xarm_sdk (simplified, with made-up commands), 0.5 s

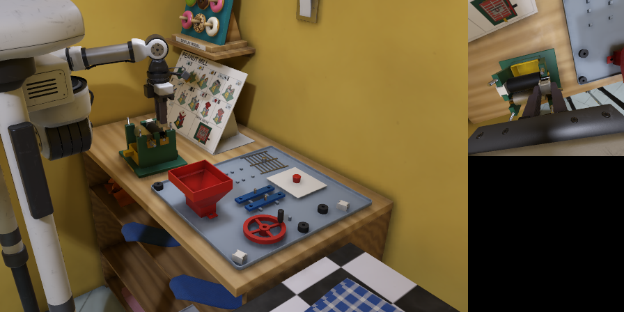R 628 208 169, -1 -1 -100, -20 -98 1, 20. Base. Camera -77 -887 693, 61 65 -46, 73 -68 1
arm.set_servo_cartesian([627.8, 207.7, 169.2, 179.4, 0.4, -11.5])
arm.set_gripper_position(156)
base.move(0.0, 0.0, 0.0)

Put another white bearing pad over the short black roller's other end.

arm.set_servo_cartesian([627.7, 207.8, 161.9, 179.5, 0.3, -11.6])
arm.set_gripper_position(0)
base.move(0.0, 0.1, 0.0)
